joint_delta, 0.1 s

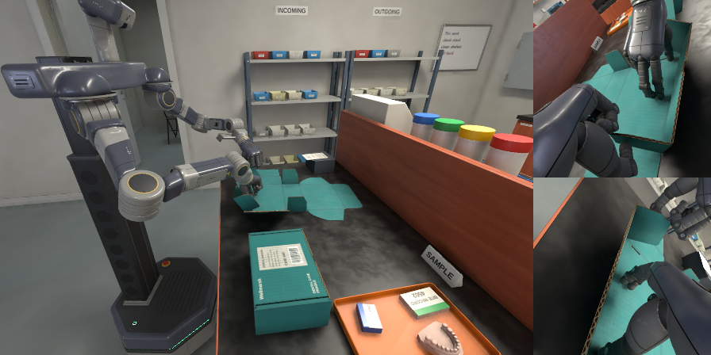R joints 41 62 -96 87 83 -48 -51, 483 -46 836, 21 1 -98, 4 100 2, 92, tips 14 -7 124, 24 100 125, 6 99 125, -10 40 66, -22 40 59. L joints 63 56 -94 104 65 -46 -12, 478 108 890, 14 -16 -98, -64 74 -21, 4, tips 17 -24 106, 21 -42 63, 6 -44 74, -10 -40 66, -21 -39 60. Torso joints 581. Base. Camera 568 -870 1337, -3 90 -44, 100 2 -2

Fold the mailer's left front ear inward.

R500485489484492512485485t509512503i501492501m500500500r500500500l500500500 L504538511454582483426499t500499500i500500500m500500500r500500500l500500500 T499 B500500500
